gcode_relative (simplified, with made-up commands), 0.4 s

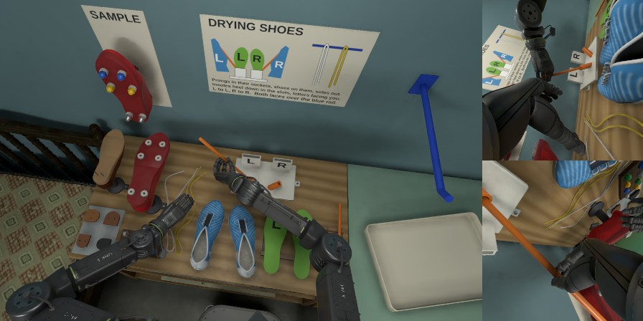R 652 139 960, 97 22 -13, -25 75 -61, 6, tips 12 26 105, 18 45 106, 3 45 104, -10 42 103, -23 42 92. L 474 274 901, 63 9 -77, -56 74 -37, 81, tips 13 10 103, 18 -89 104, 3 -89 105, -11 -90 102, -24 -88 86. Base. Camera 141 18 1953, 47 6 -88, 14 -99 1

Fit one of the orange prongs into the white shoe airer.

T1 G91 G1 X0.3 Y-3.3 Z-6.2 A0.0 B0.0 C0.0 S0.0
T1 M100 (thumb) 6.8 29.9 -27.5
T1 M100 (index) -1.7 -18.8 -11.5
T1 M100 (middle) 0.9 -10.1 -5.7
T1 M100 (ring) 0.2 -2.6 -2.0
